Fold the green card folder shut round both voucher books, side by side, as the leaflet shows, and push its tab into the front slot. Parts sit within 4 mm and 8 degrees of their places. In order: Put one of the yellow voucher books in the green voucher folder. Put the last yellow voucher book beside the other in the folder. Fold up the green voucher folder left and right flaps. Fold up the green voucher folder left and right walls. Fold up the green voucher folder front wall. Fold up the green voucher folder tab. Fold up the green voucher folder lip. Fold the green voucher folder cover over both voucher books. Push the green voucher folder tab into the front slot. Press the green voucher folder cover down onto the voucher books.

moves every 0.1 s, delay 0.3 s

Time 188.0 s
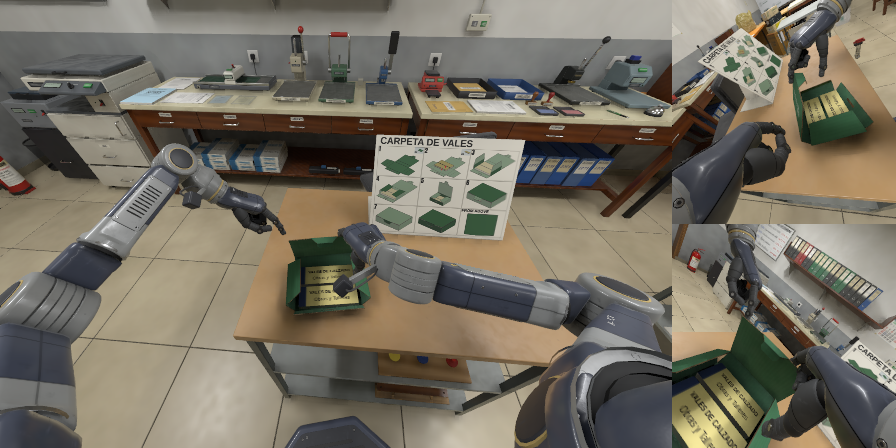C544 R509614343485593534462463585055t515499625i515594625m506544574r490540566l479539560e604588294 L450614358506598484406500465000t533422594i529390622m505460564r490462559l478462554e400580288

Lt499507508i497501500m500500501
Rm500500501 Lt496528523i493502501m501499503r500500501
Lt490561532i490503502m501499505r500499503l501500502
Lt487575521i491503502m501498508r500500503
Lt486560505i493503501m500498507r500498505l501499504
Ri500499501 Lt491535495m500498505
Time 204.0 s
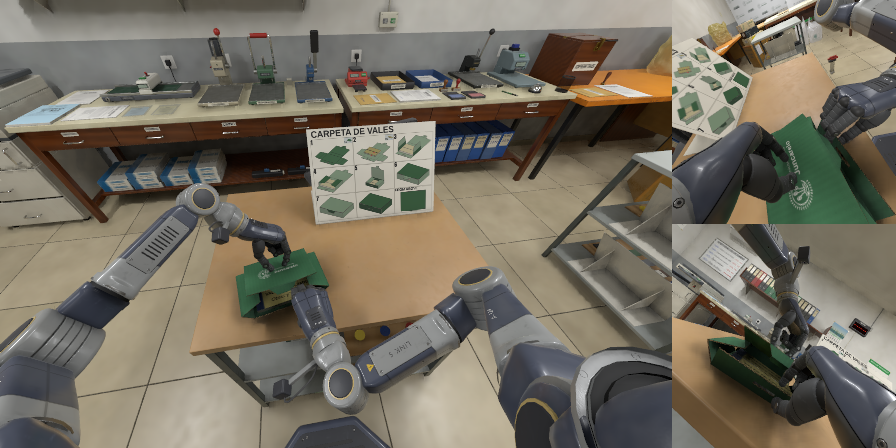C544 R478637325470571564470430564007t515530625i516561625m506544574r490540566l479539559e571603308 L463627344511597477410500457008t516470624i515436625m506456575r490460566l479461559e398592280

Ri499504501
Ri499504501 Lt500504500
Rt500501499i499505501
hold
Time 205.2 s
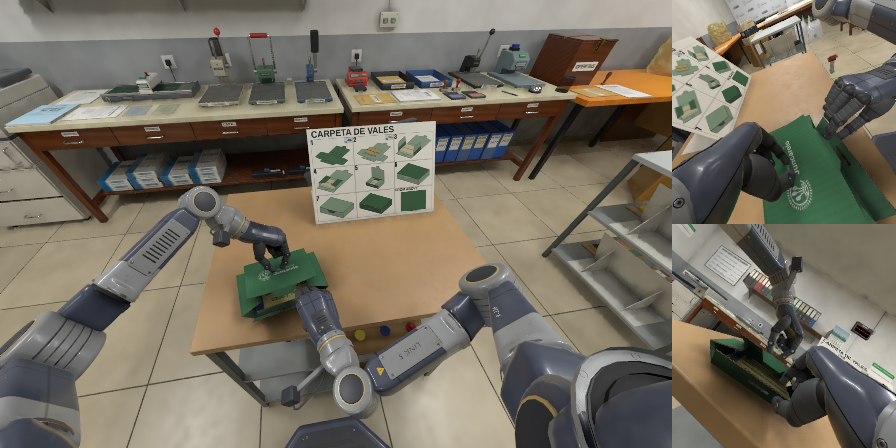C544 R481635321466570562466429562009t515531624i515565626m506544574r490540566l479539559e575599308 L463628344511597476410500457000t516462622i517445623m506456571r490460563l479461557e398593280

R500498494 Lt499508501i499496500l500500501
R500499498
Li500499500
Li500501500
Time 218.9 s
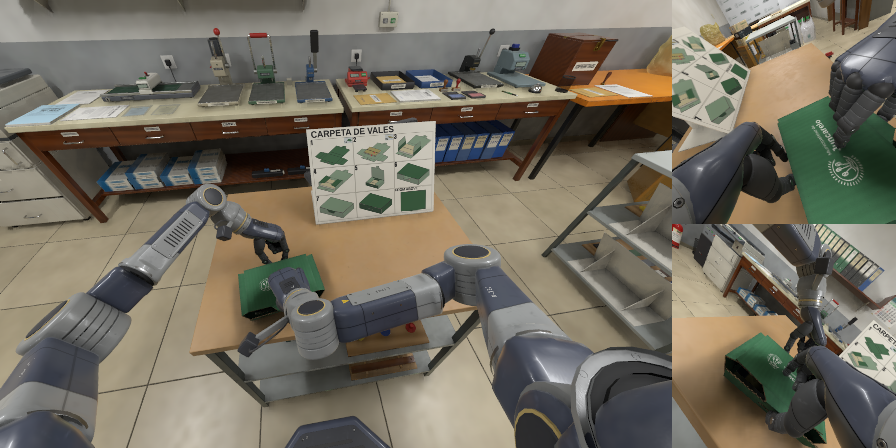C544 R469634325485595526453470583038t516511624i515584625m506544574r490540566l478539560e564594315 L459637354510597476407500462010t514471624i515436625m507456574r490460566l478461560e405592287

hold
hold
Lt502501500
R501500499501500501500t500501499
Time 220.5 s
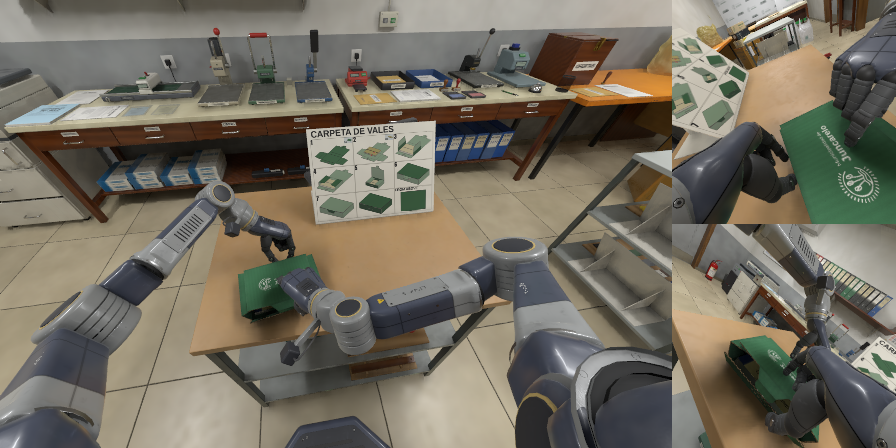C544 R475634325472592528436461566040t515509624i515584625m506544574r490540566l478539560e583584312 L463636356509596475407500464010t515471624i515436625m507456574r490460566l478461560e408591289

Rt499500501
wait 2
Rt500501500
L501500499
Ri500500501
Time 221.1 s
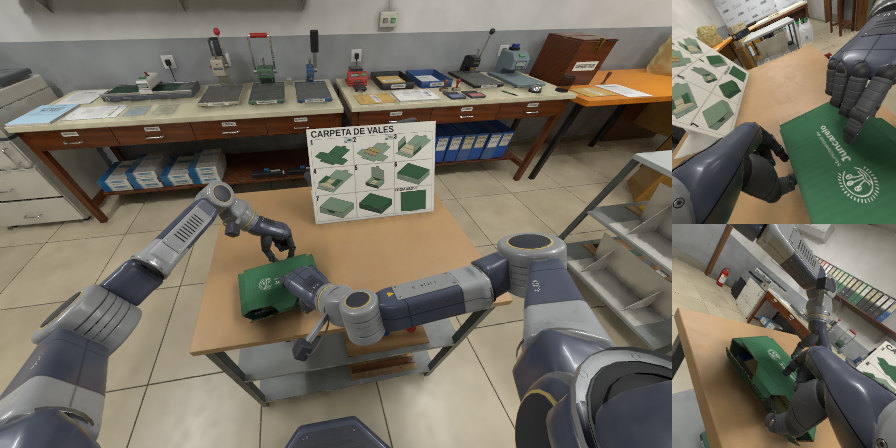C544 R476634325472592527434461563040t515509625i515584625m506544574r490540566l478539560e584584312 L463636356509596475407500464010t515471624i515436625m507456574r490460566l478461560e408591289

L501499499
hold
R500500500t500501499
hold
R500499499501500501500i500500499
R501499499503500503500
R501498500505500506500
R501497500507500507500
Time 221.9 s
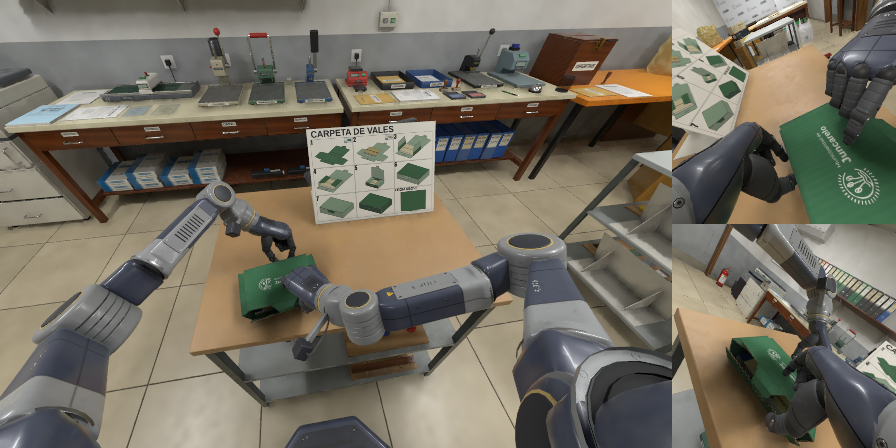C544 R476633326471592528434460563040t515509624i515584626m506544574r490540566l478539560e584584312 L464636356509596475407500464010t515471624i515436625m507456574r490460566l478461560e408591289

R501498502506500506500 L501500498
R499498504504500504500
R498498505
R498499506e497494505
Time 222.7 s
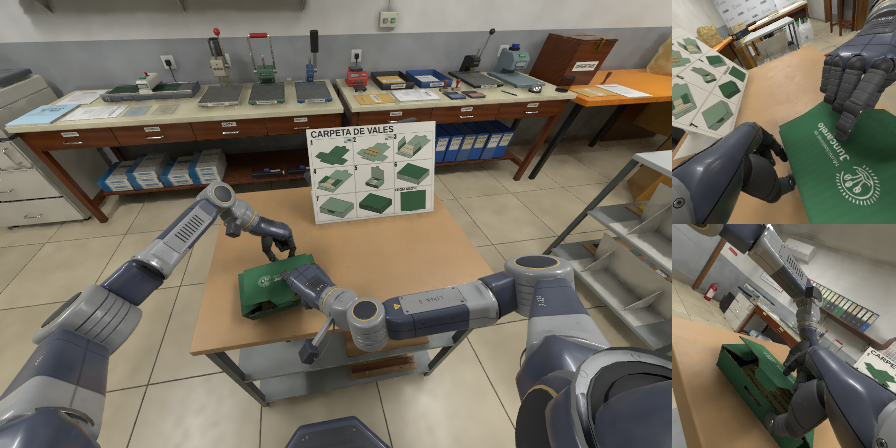C544 R475632329462585537439447559041t515508624i515584625m506544574r490540566l478539560e588590307 L464637356509597476407500464010t514471624i515436625m507456574r490460566l478461560e408591289

Re499499501
Rt499504500
R500501500 Lt502500500
Rt499505500 Li500499500
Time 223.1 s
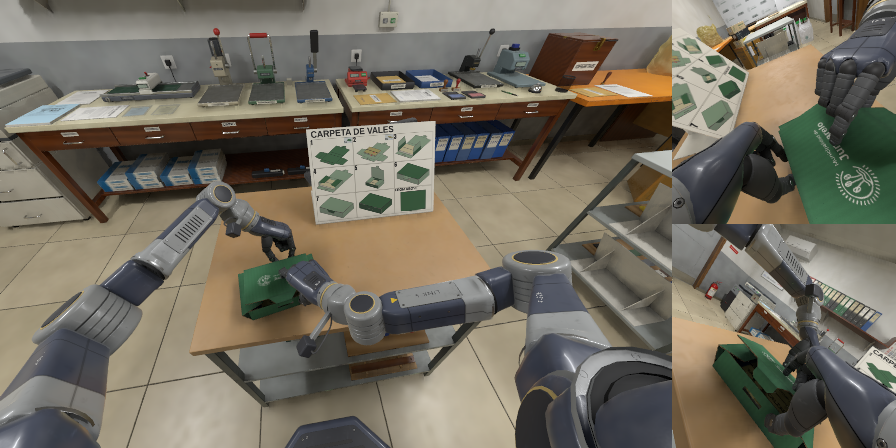C544 R474632330462586535438448559042t515508625i515585625m506544574r490540566l478539560e587590308 L464637356509597476407500464010t514471624i515436626m507456574r490460566l478461560e408591289

Ri501499501
R499501501499500499500t499505500
R499501501498500497500 Li499500499
R498503501495499494500i500499500 Lt502499500
R498504502493499492500t499505499
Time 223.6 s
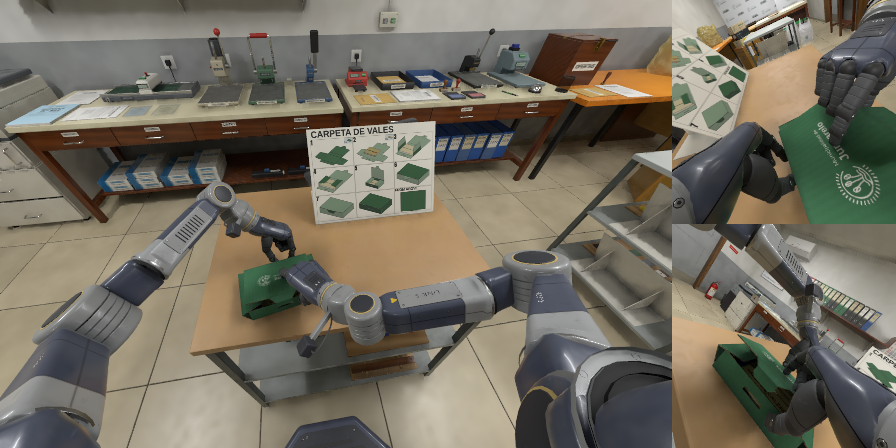C544 R474632331464587534438450560041t515508625i516585626m506544574r490540566l478539560e587589309 L464637356509597476407500464010t515471624i515436626m507456574r490460566l478461560e408591290

R498504502493498492500t499505499
R498504502493498492500 Li499499500
R498504502494498493500i499500499
R498503502495498494500 Lt502499500
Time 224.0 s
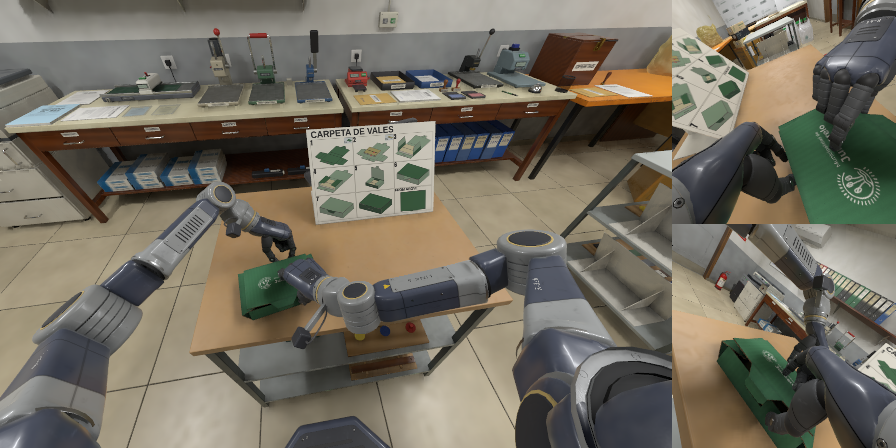C544 R474634331472592526432462563039t515510624i516584626m506544574r490540566l478539560e582580315 L464637356509597475407500464010t515471624i515436625m507456574r490460566l478461560e408591290

R499503501496498495500t498503500 Li500499501
R500503501 Lt503499500
R500503501498500498500
Rt498504501
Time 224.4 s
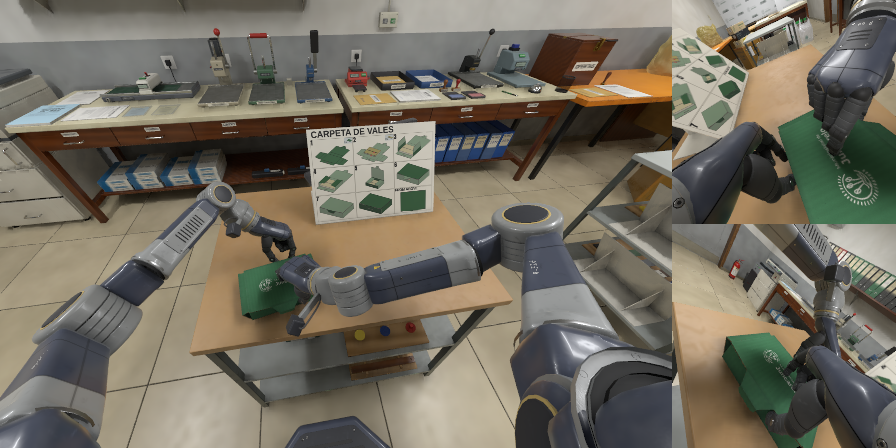C544 R473634331479596518427473563040t515510624i514584625m506544574r490540566l478539560e578571319 L463637356509597476407500464010t514471624i515435625m507456574r490460566l478461560e408591290

Ri501500501
hold
Rt497501500i501503501
Rt497499500i501505501 Li499500500
R500504499499500498500t498499500i502505501
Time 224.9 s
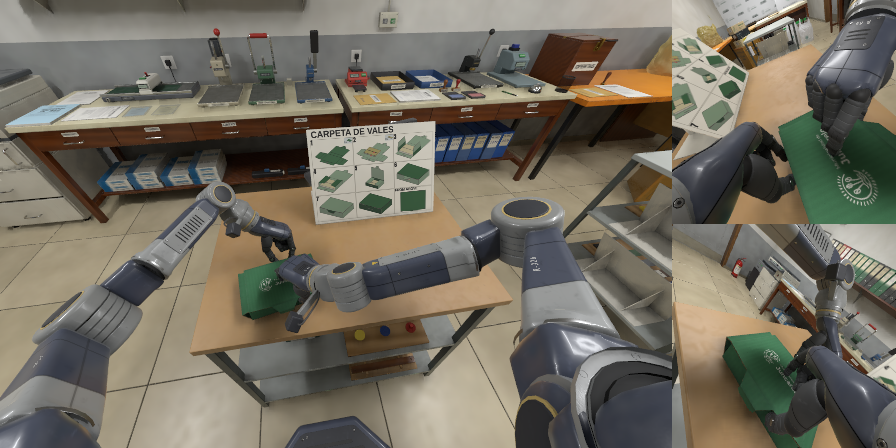C544 R473634331479596517427473563040t516509625i514584625m506544574r490540566l478539560e578570319 L463637356509597476407500464010t515471624i515435626m507456574r490460566l478461560e408591290

R501504498499501497500t498499499i501504500
R501503498498502497500t500499500i501503500e493493504
R500503498497503497500t501505500i500495500m500500499r500500499l500500499
R500502497496503496500t501498500i499499500m500500499r500499500l501500500 Lt504499500i500500499
R500501498493503493500i500498500m500499500r500499500
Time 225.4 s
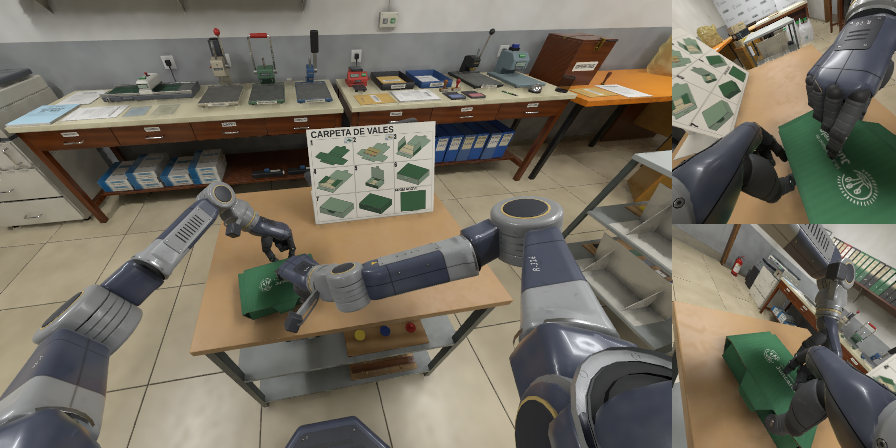C544 R473634331481597517428475565045t514507624i516590626m506544574r490540566l478539560e577569319 L463636356509597476407500464010t515471624i515435626m507456574r490460566l478461560e408591290

R500500499491504490500i500498500m500500501r500500501
R499500500490505489500r500501500
R499500500489506489500
R499500499489508490500i499498500e475483504
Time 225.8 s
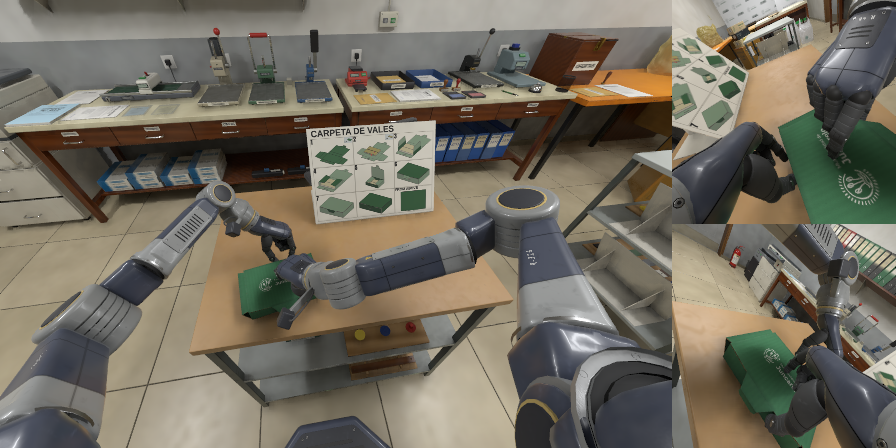C544 R473633330488599511429484569046t515506624i515590625m506543574r490540566l479539559e571562322 L464636356509597476407500464010t515471624i515436625m507456574r490460566l478461560e408591290

R498502498491511492500
R498503497494514495500 Lt502500500
R499504496496516497500 Li500500501
R499505496498516497500e480502502
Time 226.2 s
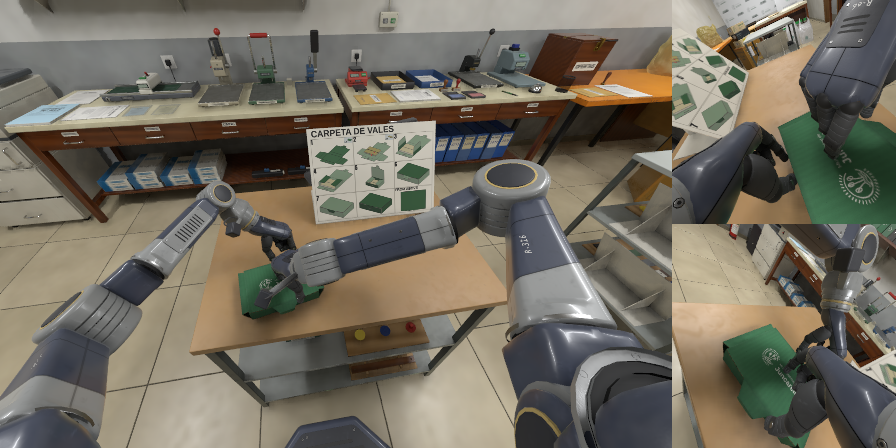C544 R472631330501600497438503578045t515505624i515587625m506544575r490540566l479539560e562555324 L464637356509597476407500464010t516471624i515436625m507456574r490460566l478461560e408591290

R499505496498515497500e479501501
R500505497498512498500 Le499497500
R501505498498508498500
R502505498499505498500i499501500
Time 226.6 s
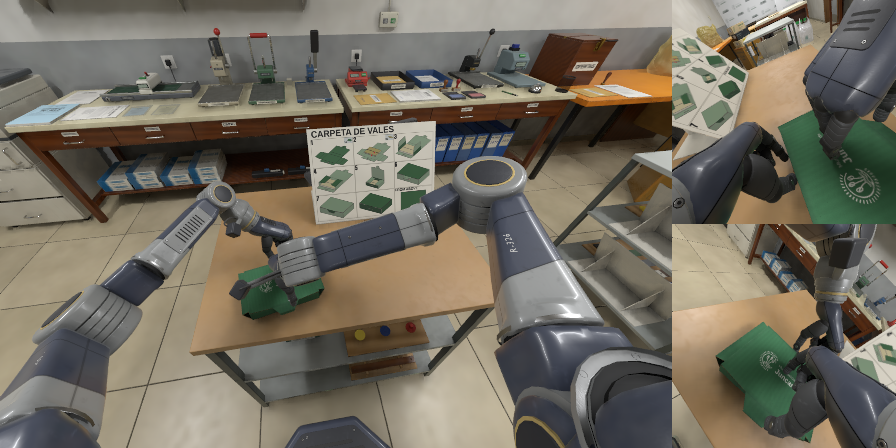C544 R470630329502600494457506590045t515505624i515587625m506544575r490540566l479539560e555555324 L464636356509597476407500464010t516471624i515435626m507456574r490460566l478461560e408591290

Lt501500500
L501499499
R504505499i498502500 Lt501500500
hold
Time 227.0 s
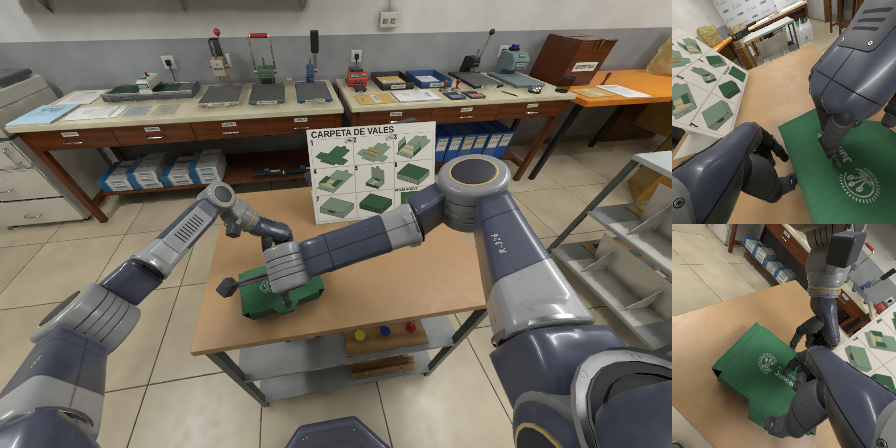C544 R469631328502600494464506593045t515505624i515587625m506544575r490540566l479539560e552555324 L464637356509597476407500464010t516471624i515435626m507456574r490460566l478461560e408590290

R504506499500501499500 Lt500500501
R504507498502501500500
R505508497505500501500i499503500
R505509497508500503500
R504509498510501503500 Lt501500499
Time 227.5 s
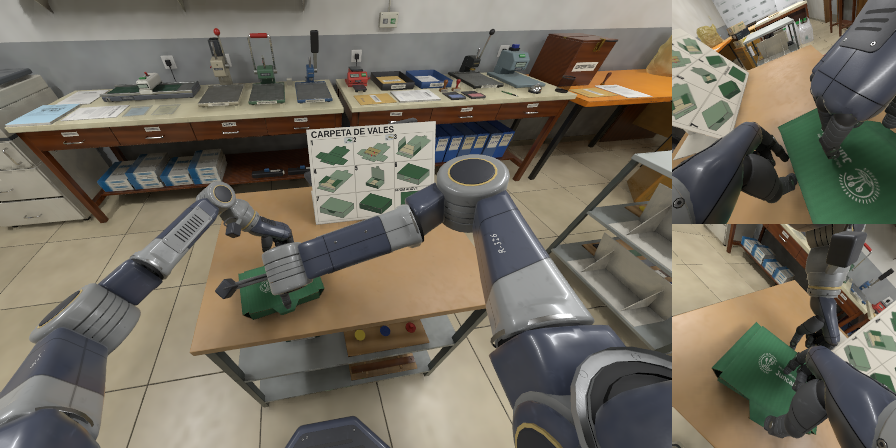C544 R469631328501600497464503593045t515505624i515587625m506544575r490540566l479539560e552556325 L464636356509597476407500464010t515471625i515435626m507456574r490460566l478461560e408590290

R504508498510501503500
R503506498508501502500
R502504498505501502500
R501502498502500501500t500501500i500501501
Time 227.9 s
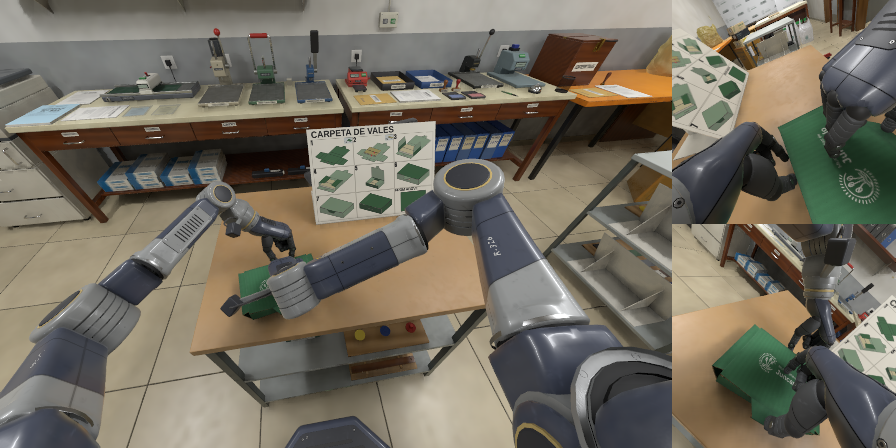C544 R470633328496599510464489592046t515505624i514588625m506544575r490540566l479539560e551559325 L464636356509597475407500464010t515471625i515435626m507456574r490460566l478461560e408590290

Ri500500501 Lt500501500
Lt499500500
Ri501499500
R501501499i501498500
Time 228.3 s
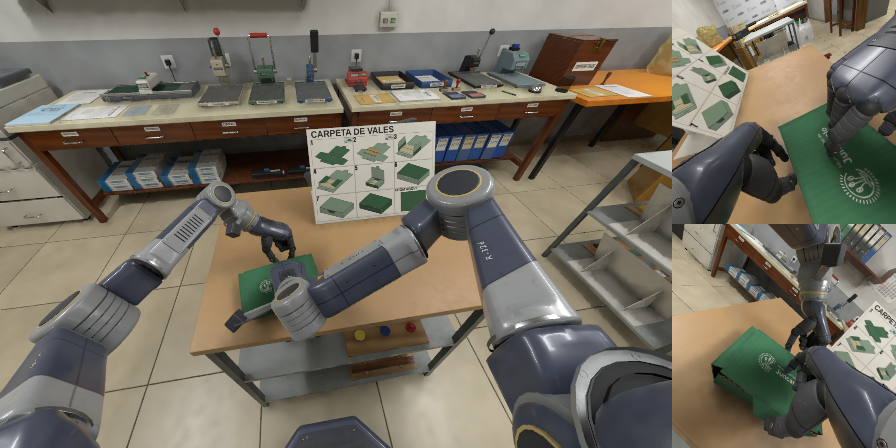C544 R470633328493598517464482592047t515505624i514590626m506544575r490540566l479539560e550560324 L464636356509596475407500464010t515471624i515435626m507456574r490460566l478461560e408590289

R501501499501500498500
R500501498501501496500
R499501498502501493500i501497499
R499500498503501490500e477494498 Le501500501
R498500497504502488500
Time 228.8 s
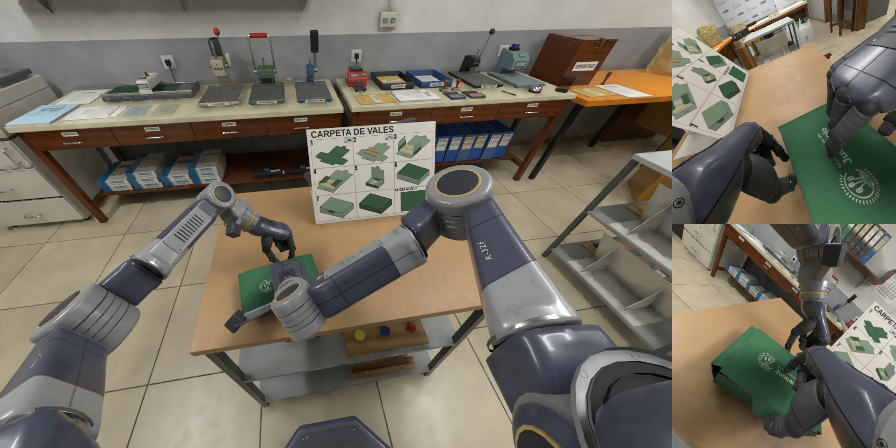C544 R470633328496598518465482592047t515505624i515590626m506544575r490540566l479539560e548560324 L464636356509596475407500464010t515471624i515435626m507456574r490460566l478461560e408590289

R498499497505502488500t499501500i500497500
R498499498505502488500
R498499498505502487500
R498500498504502487500i500501500
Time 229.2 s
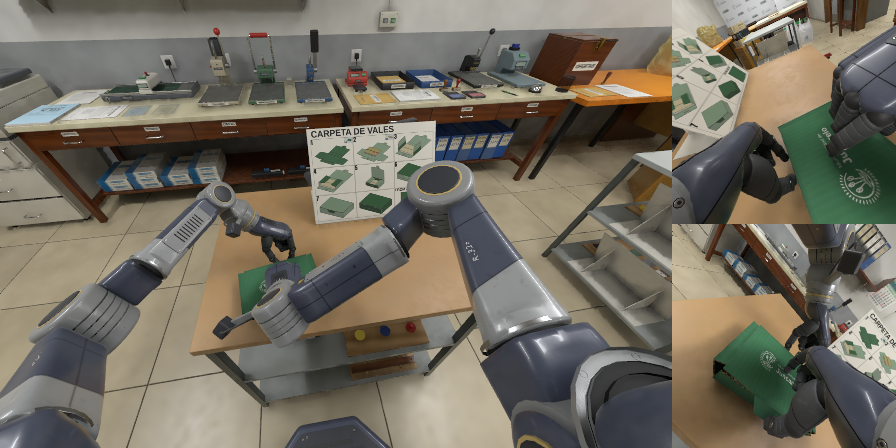C544 R470633327510597523464482592046t515505624i515588625m506544575r490540566l479539560e537557323 L464636356509596475407500464010t515471624i515435626m507456574r490460566l478461560e408590289

R498500499504502489500t500501500e476499492
R499500499504502491500
R499499499502501494500i500501501
R500499499501500497500
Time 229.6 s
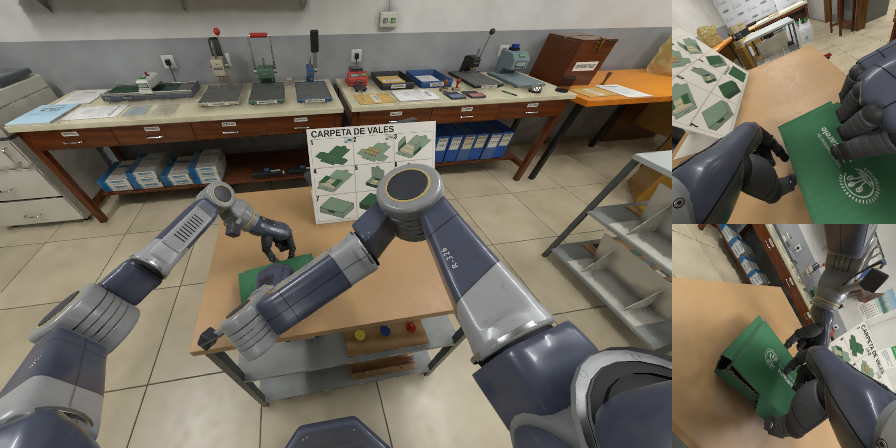C544 R469633327529591529463483592045t514505624i515587625m506544575r490540566l479539560e526557320 L464636356509597475407500464010t515471624i515435626m507456574r490460566l478461560e408590289

Rt501502500
hold
hold
R501500500t501501500
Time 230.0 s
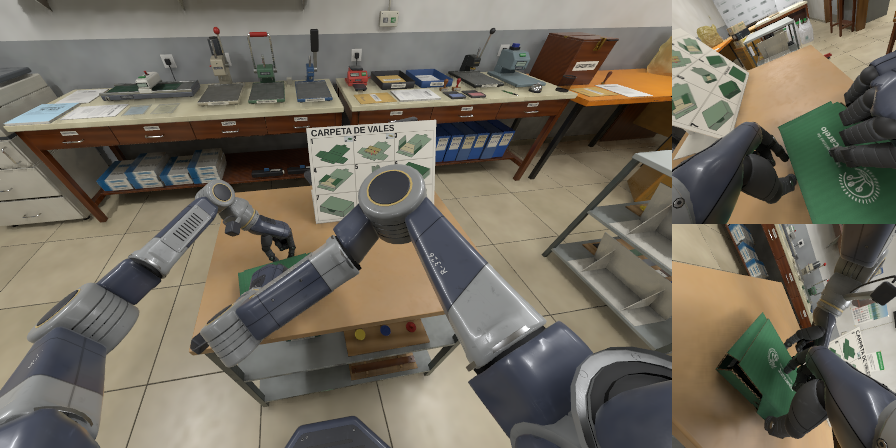C544 R469632327537588531463483591045t515506624i515589626m506544575r490540566l479539560e523556319 L464635356509597476407500464010t515471624i515435626m507456574r490460566l478461560e408590290

hold
R500500501501500501500
Rt502501500
hold
R500500501501500500500t503502500
hold
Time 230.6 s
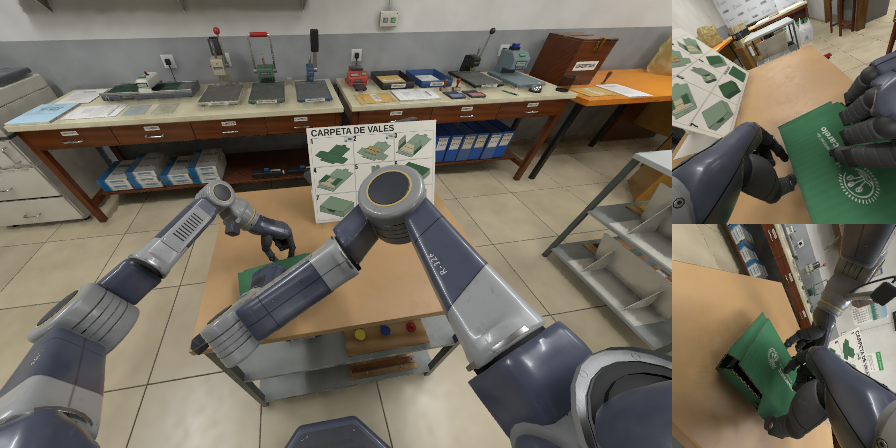C544 R469632327536588531463482591046t515505624i515588626m506544575r490540566l479539560e523557319 L464635356509596475407500464010t515471624i515435626m507456574r490460566l478461560e408590290

R500501500501500501500
Rt503502501
Lt501500500
Rt503503501
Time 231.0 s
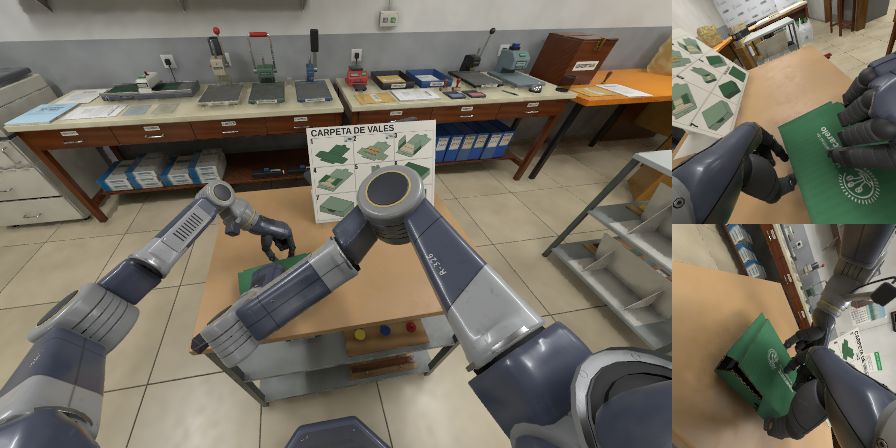C544 R469632328536587532463482591047t515505624i515588626m506544575r490540566l479539560e523557319 L464635356509596475407500464010t514471624i515435626m507456574r490460566l478461560e408590290

hold
Ri500499499
hold
hold
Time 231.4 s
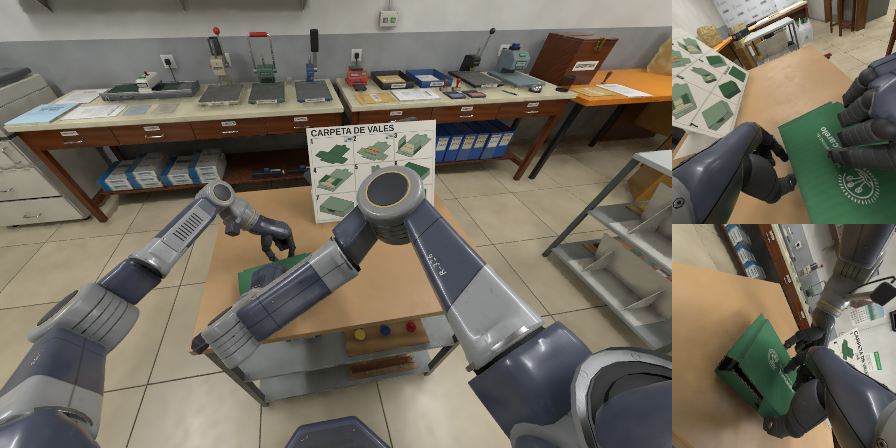C544 R469632328536588532463481591046t516505625i515588626m506544575r490540566l479539560e523557319 L464635356509597476407500464010t515471624i515435626m507456574r490460566l478461560e408590290

hold
hold
R501500500501500500500
R501501500502500501500t502502500 Lt501500501
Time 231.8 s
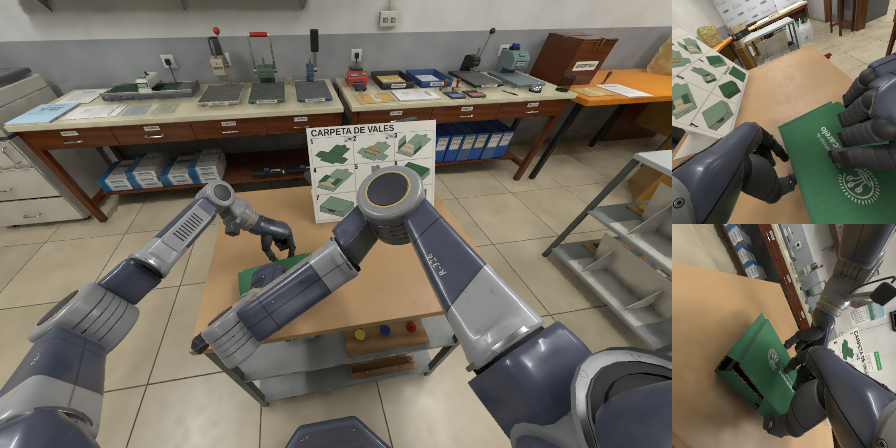C544 R469632328536588532463481591046t516505625i515588625m506544575r490540566l479539560e523557319 L464635356509596475407500464010t515471624i515435626m507456574r490460566l478461560e408590290

R500502501503500501500
R500502501503500501500i500500501
R500502501
R501502502502500501500t502503500
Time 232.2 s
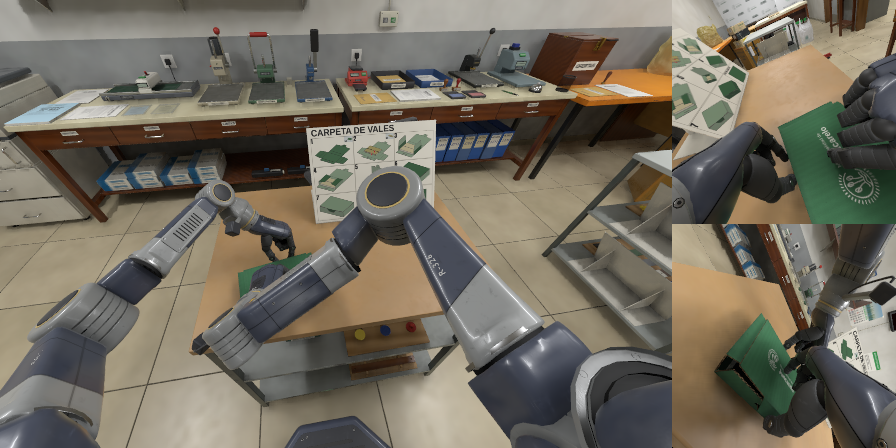C544 R468632328535587534463479591046t516505625i515588625m506544575r490540566l479539560e522557318 L464635356509597476407500464010t515471625i515435626m507456574r490460566l478461560e408590290

R501501502i501500500
R500501502501501500500 Lt502500499
R500501502501501500500i501501500
R500501502501500501500t502504500
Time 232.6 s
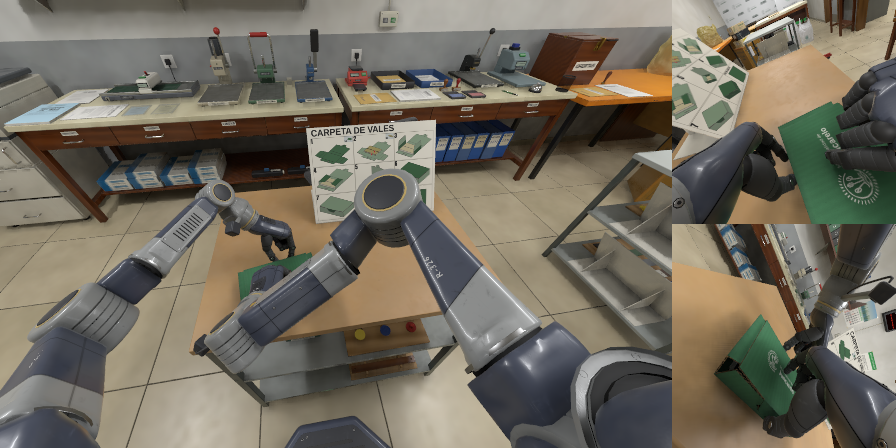C544 R468633329534587537463476590046t516505624i514588626m506544575r490540566l479539560e522558318 L464635356509597476407500464010t515471625i515435626m507456574r490460566l478461560e408590290

Li500500499
hold
hold
Ri501500500
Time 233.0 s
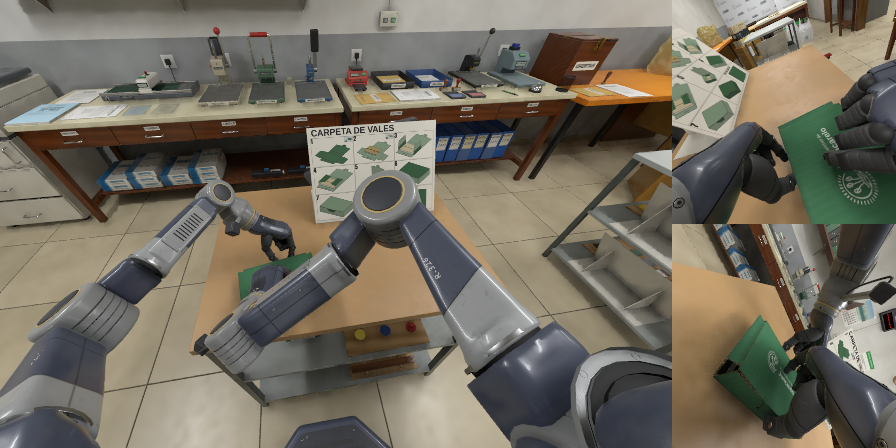C544 R468633329534586538464475590047t516505624i515588626m506544575r490540566l479539560e521558318 L464635356509597476407500464010t515471624i515436625m507456574r490460566l478461560e408590290

hold
Rt502505500
hold
R501500501 L500499500i499500501
R501501502500500501500 L500499501
R501501502499500502500t502505500 L500500502t502500501
R501500501499499502500i501499500 L499500502500501500500
R501500501499499502500 L499499503i500500499
R501500500500500503500i501498500 L498498503
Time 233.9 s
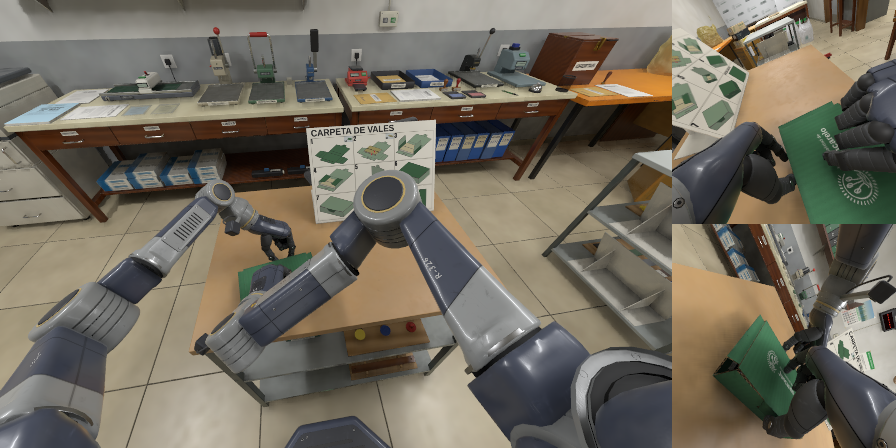C544 R468633330533587538464474590046t517505624i515589625m506544575r490540566l479539560e522558319 L464635356509597476407500464010t515471624i515435626m507456574r490460566l478461560e408590290

R502499499500500503500e504497502 L497498503
R503498498501499503500i501497500e505497502 L497497503t499500499
R503498496501498505500i500498500e505499502 L497496503
R504496495501498506500t498498500i499500500e509499503 L495494502
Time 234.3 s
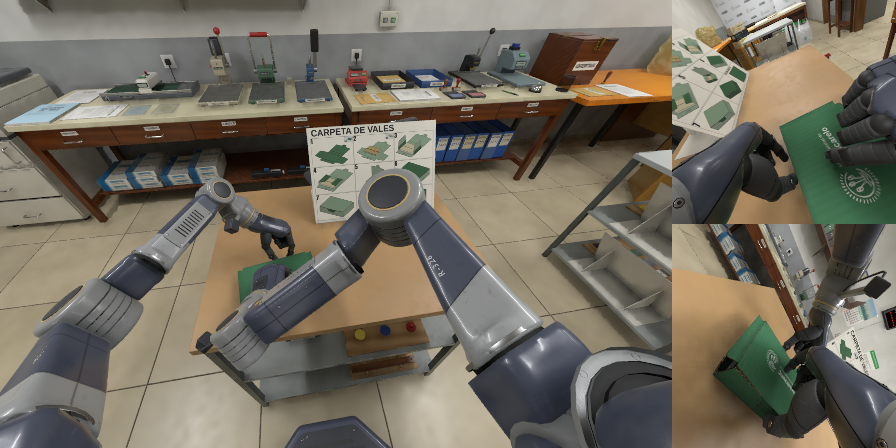C544 R468633330529588537464474590045t518507624i516590625m506544575r490540566l479539560e524558319 L462635358509596475406500465010t516471625i515436625m507456574r490460566l478461560e409588291

R505494494501497507500t497496500e511495504 L493491502t499500500
R506494493501496508500t497496500 L492490502
R506493492501496508500 L492488502
R506495494500497506500 L494492501
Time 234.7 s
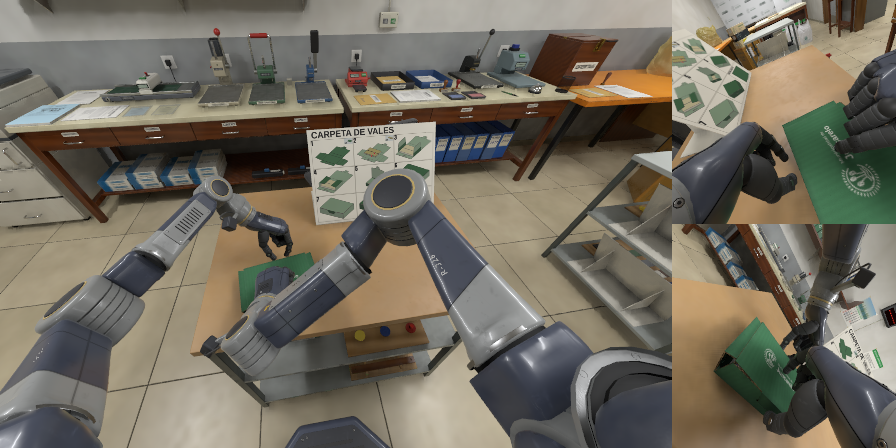C544 R469633328521590539464470588042t518509624i515587625m506544575r490540566l479539560e527558320 L460634359509596475406500465010t516471624i515436625m507456574r490460566l478461560e409587292

R504496496500498504500 L496494500
hold
hold
hold
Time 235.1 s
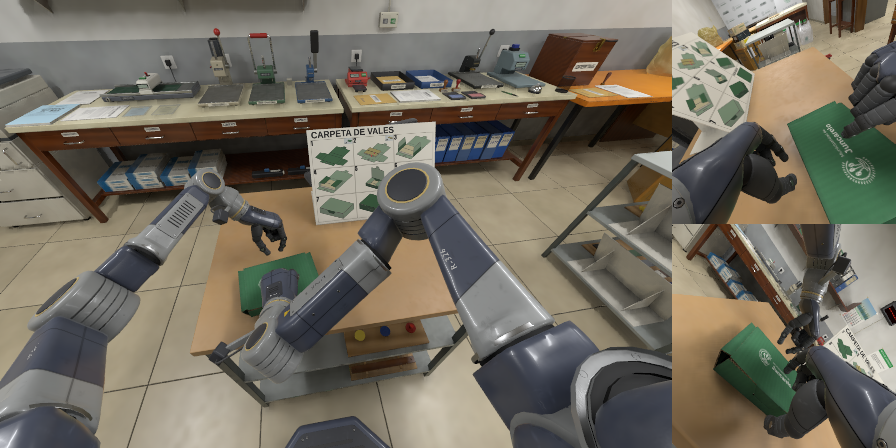C544 R470631326510591541463465586045t516506624i515588625m506544575r490540566l479539560e532557322 L457631360509596475406500465010t515471624i515436625m507456574r490460566l478461560e409585292

R503498501500498501500t500509500i500491500 L498498497502499499500t500510500i500490500
R507496502500495503500t500505500i500495500m500500499 L495497495504498498500t500511500i500489500
R512494503500490505500t500519499i501482499m500500497r500500498l500500498 L491495491507497497500
R515492505500487506500t500503500i500495500m500500499r500499500l499500500 L488493487510496495500t500504500
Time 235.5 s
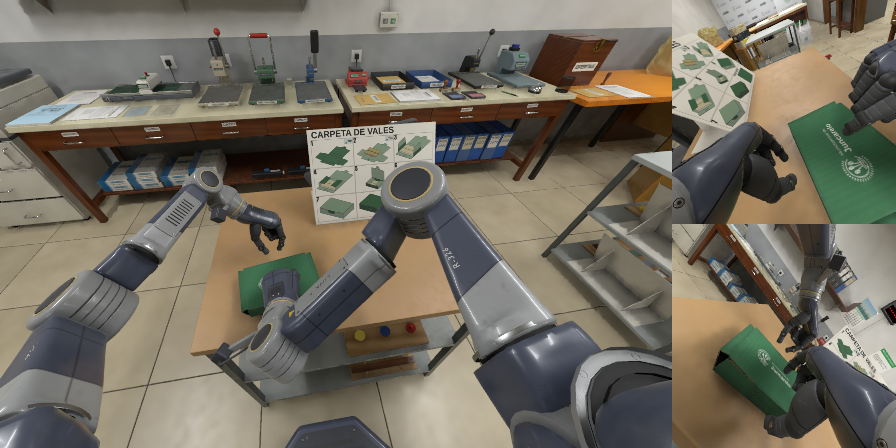C544 R471631326508591541462465586045t515506624i515587625m506544575r490540566l479539560e533556322 L456630360509597476406500465010t515471624i515435625m507456574r490460566l478461560e408586291

R517491506499485507500t500502500i500497500m500500501r500500501l500500501e547479502 L486492485511495494500
R518491506499484508500t500507499i500492499m500500501r500501500l500500501e551479498 L486492485511495494500
R518491506499484509500t500501500i500501500m500500501r500501500e554483494 L485492486511495493500
R518491506499484509500e554487489 L485492486511495493500
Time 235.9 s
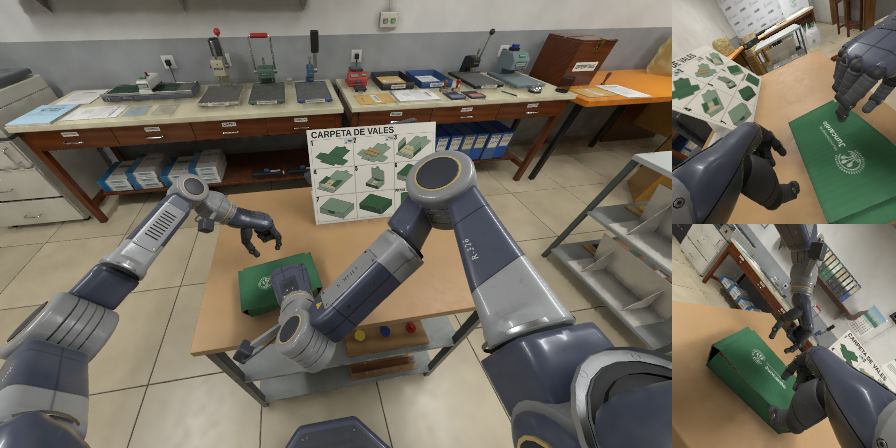C544 R475628328495591541452462579026t515518624i515574625m506544573r490540566l478539559e549550324 L452628357516598489409511460026t515482624i515425625m506456574r490460566l478461560e398593279

R518492507499484508500r500499500 L486493485510494494500
R516493508500483507500 L487494484510494494500e496519467
R514495510501483506500 L488497483508495493500e500518468
R513498512501483506500 L489500482506496493500
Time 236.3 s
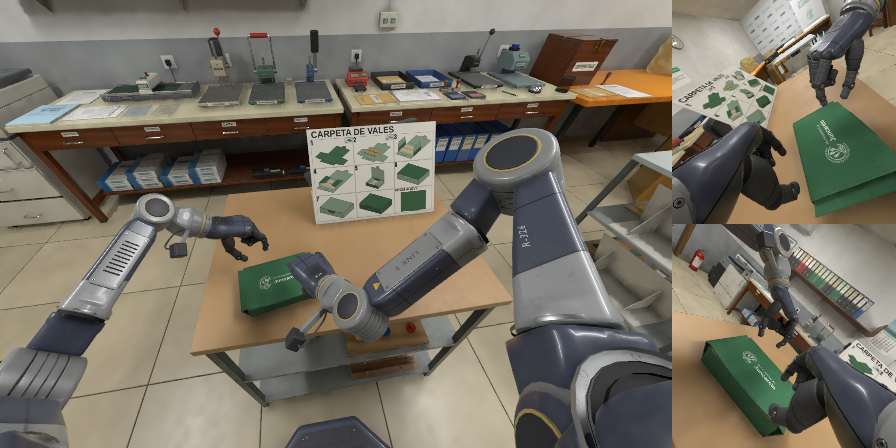C544 R482624331473590536439456566026t515519624i515575625m506544574r490541566l479539560e573543319 L445624351526596507414527456027t515482624i515425625m506456574r490460566l478461560e394602264

R511501514501482506500 L490501482505495493500
R510502514502482505500 L492501482505495493500
R509502514502485504500 L493501484504496493500
R509502515502487503500 L493502485503497494500
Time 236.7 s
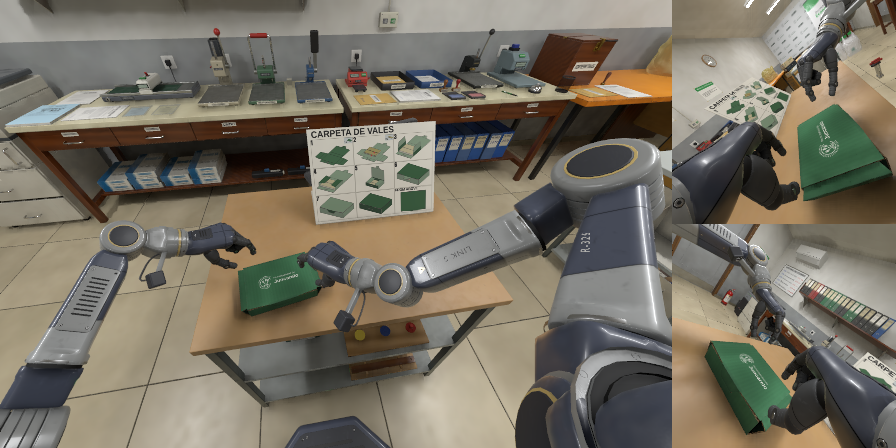C544 R487622336457586527428449547027t515518624i515576625m506544574r490540566l479539560e596551310 L440623345535591521421541453027t515482624i515425625m506456574r490460566l478461560e395611250

R509503516502486503500e503590460 L494503484503496494500
R507505515501484504500e486570475 L496505483504496494500
R503508513501482504500 L499507483504496495500
R499511511501482504500 L502510485503495495500
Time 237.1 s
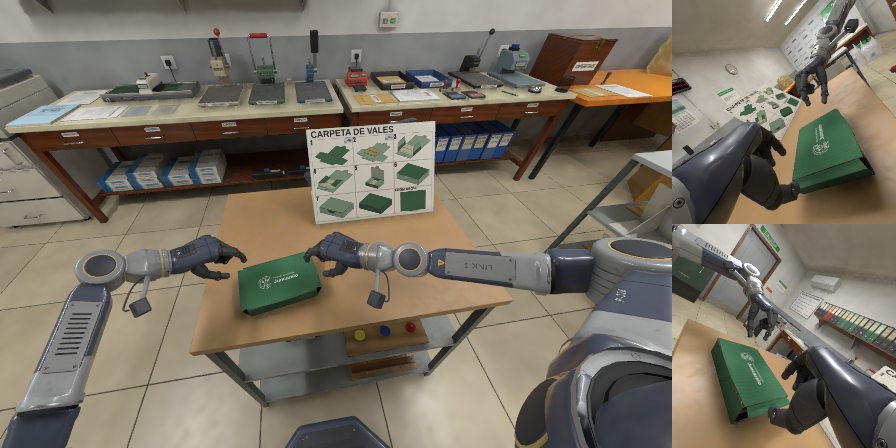C544 R490623342448583519422444528027t515518624i515576625m506544574r490540566l479539560e606587292 L437624338542586530429551451027t515482624i515425625m506456574r490460566l478461560e401619239

R495512508500485503500 L506511488502496496500
R492513505500488502500 L509512492502497498500e521510488
R492511502500492501500 L509511495501498499500
R493508499 L507508498
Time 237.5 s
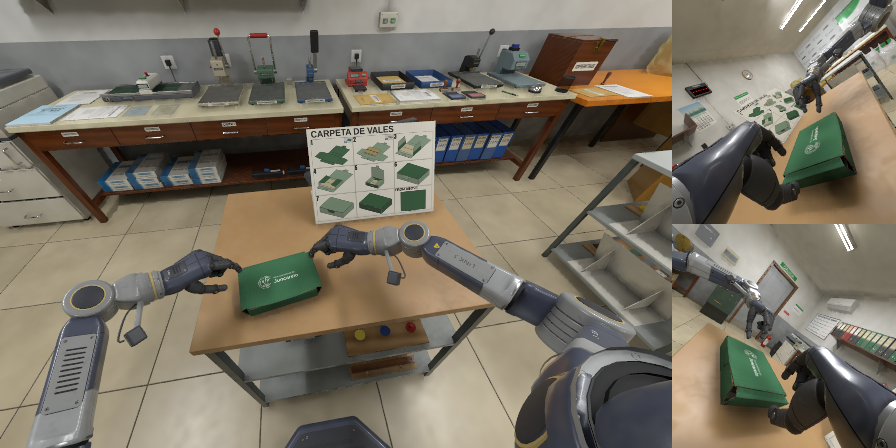C544 R491628348439579504421439505027t515518624i515576625m506544574r490540566l479539560e596601293 L437628331547580538438560449027t515482624i515425625m506456574r490460566l478461560e413626230

R496505498 L505505500
R498502498
hold
hold
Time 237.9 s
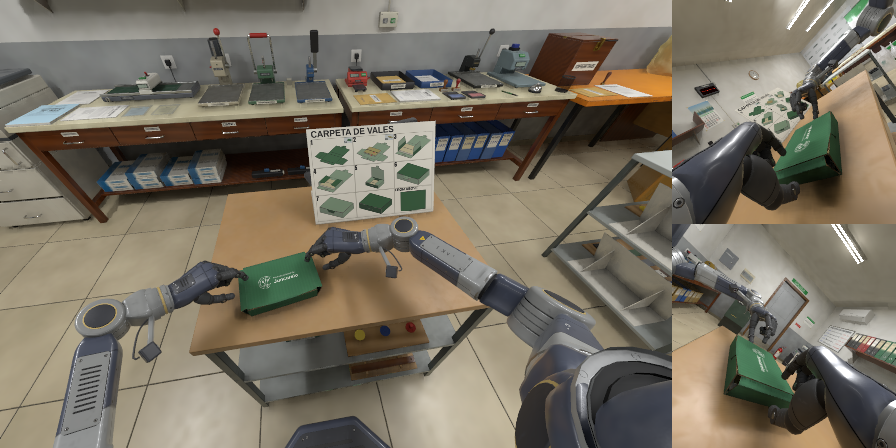C544 R488632349438579499421438500027t515518624i515576625m506544574r490540566l479539560e592602296 L440632330547579540440561449027t515482624i515425625m506456574r490460566l478461560e418628228

hold
R499500499 L501499500
R497500500 L502499502
R494499500 L504499505501501500500
R492499499500501500500 L505499506
